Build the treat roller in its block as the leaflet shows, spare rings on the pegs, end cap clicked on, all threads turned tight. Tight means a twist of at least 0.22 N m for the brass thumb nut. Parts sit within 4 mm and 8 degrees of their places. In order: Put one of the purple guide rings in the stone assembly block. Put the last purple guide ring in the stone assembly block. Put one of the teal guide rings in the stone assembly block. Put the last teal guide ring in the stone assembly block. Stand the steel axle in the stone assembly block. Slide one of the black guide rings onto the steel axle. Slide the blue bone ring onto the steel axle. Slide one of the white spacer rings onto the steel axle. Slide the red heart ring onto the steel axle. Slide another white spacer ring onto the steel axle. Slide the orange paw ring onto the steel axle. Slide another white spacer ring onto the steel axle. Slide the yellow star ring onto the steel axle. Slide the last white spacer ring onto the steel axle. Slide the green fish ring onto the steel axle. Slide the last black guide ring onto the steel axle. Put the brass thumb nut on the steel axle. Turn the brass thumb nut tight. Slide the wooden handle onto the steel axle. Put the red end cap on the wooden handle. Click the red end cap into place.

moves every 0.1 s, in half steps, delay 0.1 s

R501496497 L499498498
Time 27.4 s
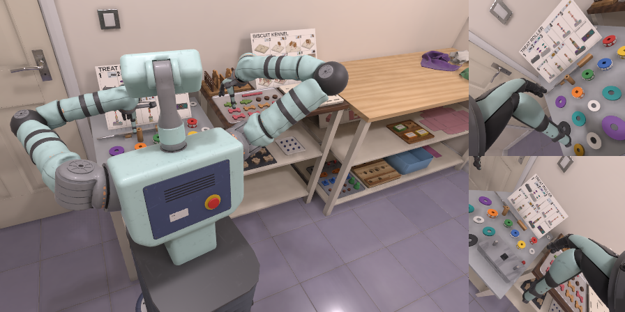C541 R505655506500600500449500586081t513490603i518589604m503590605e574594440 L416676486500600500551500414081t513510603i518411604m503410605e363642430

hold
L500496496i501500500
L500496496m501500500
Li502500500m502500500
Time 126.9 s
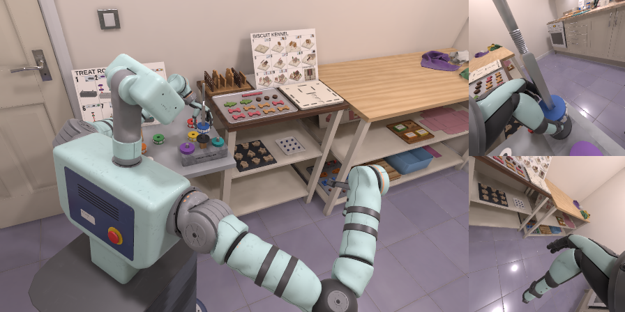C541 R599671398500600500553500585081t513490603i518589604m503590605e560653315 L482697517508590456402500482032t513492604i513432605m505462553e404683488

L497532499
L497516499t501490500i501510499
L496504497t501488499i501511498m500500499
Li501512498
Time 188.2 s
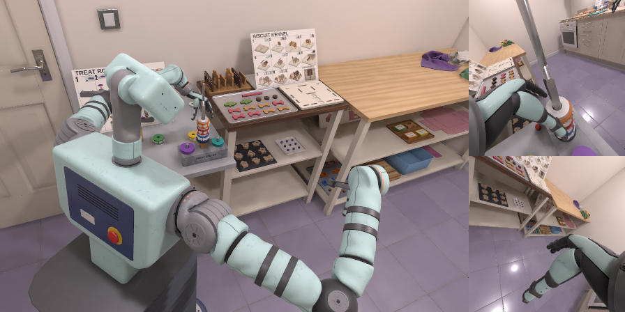C541 R599671398500600500553500585081t513490603i518589604m503590605e560652315 L480685521514588455405499469047t513501605i513421605m505463562e391660496

L475542550503482501500t500500499
L472562549505476502500i500501500
L470572553505472502500t500494501i500507501m500500499
L468578554504470500500t500498500i500499500m500500501
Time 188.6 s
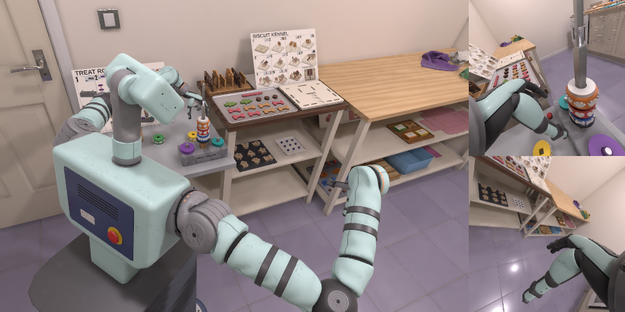C541 R599671398500600500553500585081t513490603i518589604m503590605e560652315 L475694533519589459409499458046t513502605i513423605m505463562e390663495

L470580553504470500500i500498500m500500501
L473580547504474500500m500500501
L477580538505480502500
L485570522503486501500
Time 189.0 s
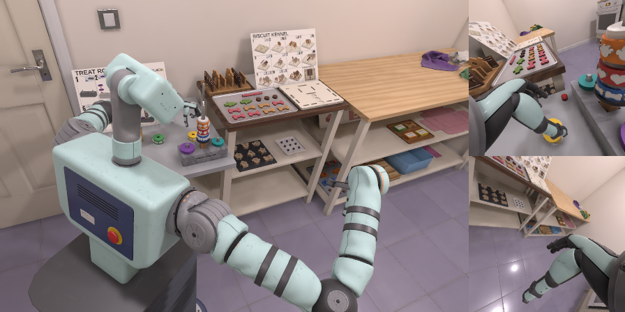C541 R599670398500600500553500585081t513490603i518589604m503590605e560652315 L469712545526590465420500440044t513499605i513422605m505463563e389671493

L493554508503494501500
L496530502
L499508498
L499498498
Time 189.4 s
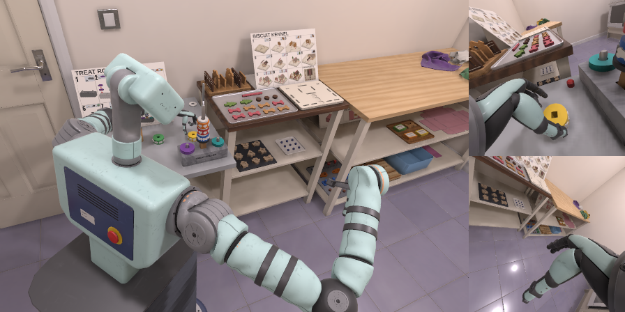C541 R599670398500600500553500585081t513490603i518589604m503590605e560652315 L467724548528591468424501435044t513500605i513422605m505463563e391676491

hold
hold
L499510498499500498500
L497526499
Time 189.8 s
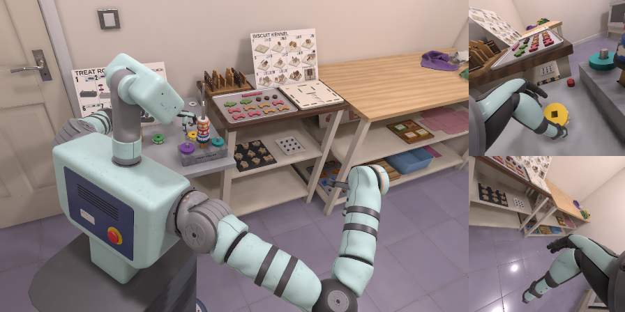C541 R599670398500600500553500585081t513490603i518589604m503590605e560652315 L467725548528591469424501435044t513500605i513422605m505463563e392677491

L497532499
L497528499500498500500
L499518498
hold
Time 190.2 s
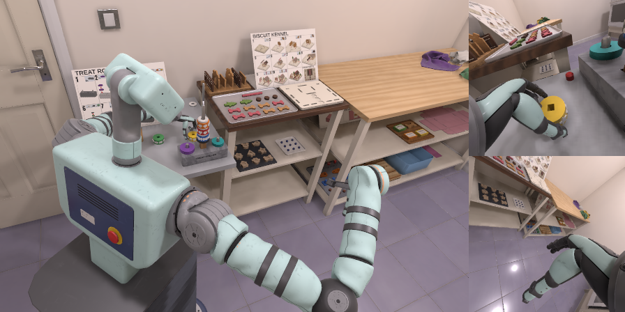C541 R599671398500600500553500585081t513490603i518589604m503590605e560652315 L467732548528590468424501435044t513500605i513422605m505463563e394680490

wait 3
Lt500496500i500504500
Lt500491500i500505500
Lt500491500
Lt500497500i500505500
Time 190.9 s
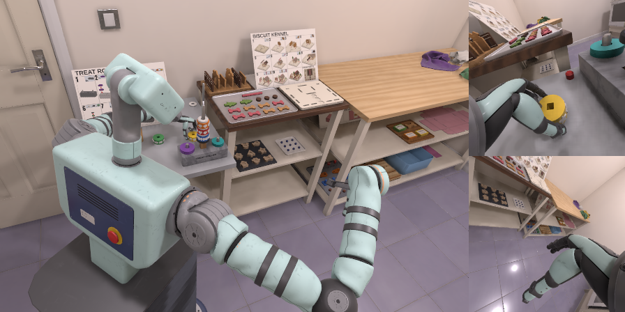C541 R599671398500600500553500585081t513490603i518589604m503590605e560652315 L467732549528591468424501435038t513495605i513426605m505463563e395680490

Lt500498500i500505500
Lt500498500
hold
Lt500499500i500503500m500500499
Lt500496500i500507500m500500498
Lt501491499i501511499m500500497
hold
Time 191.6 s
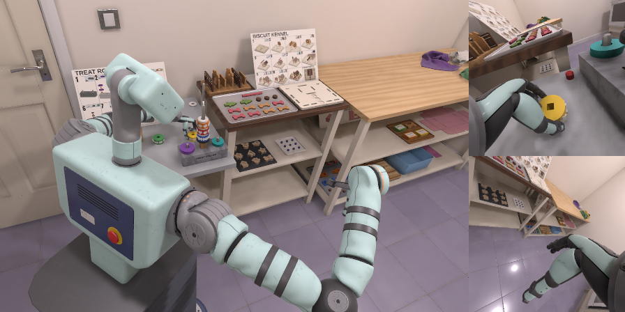C541 R599671398500600500553500585081t513490603i518589604m503590605e560652315 L467732549528591468424501435032t513492605i513431605m505463562e395680490

Lt500488499i501511499m500500497
L496492497m500500497
L496482497t500490499
L497468499t501491499i501509499m500500497e491484509
L499454498t501492499i501508499e488476511
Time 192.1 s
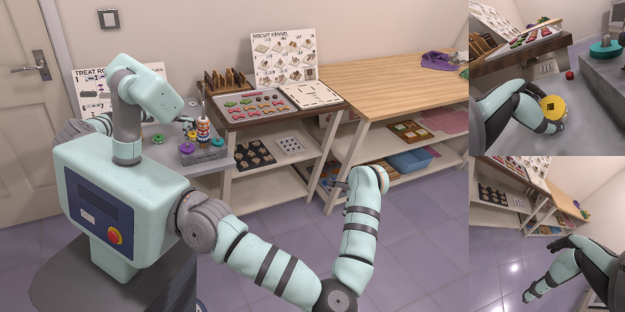C541 R599671398500600500553500585081t513490603i518589604m503590605e560652315 L467731548528591468424501435031t512491605i513432605m505463558e394679490

L500442496t501493500i500507500m500500497
L500430491t501494500i500506500
L499422487499498498500t501495500i500505500
L501412481t500493500i500506500
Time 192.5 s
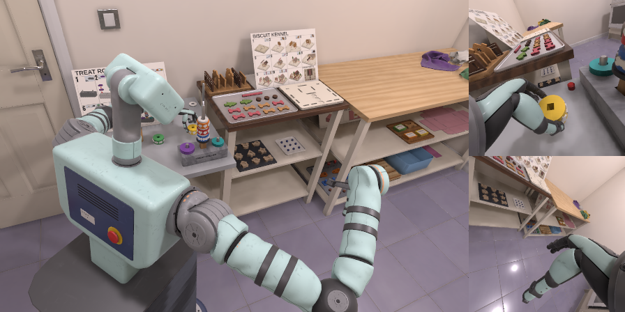C541 R599671398500600500553500585081t513490603i518589604m503590605e560652315 L468719548528591469424501434032t513492604i513432606m505463555e389674492

L504404477500498500500t500491499i500509499
L504400475500496500500t500489499i501511499m500499499
L504398475
L504398475499496498500t500491500i501509499
